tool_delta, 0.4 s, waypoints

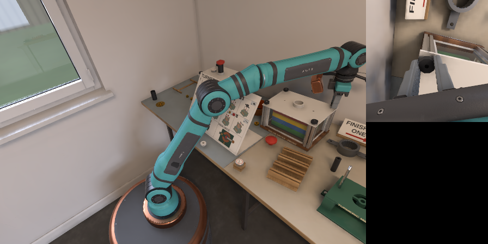R 596 580 760, 0 100 2, -46 2 -89, 23. Base. Camera 754, -9 60 79, 99 15 0

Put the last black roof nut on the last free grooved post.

R499500502500500543494 B500500500
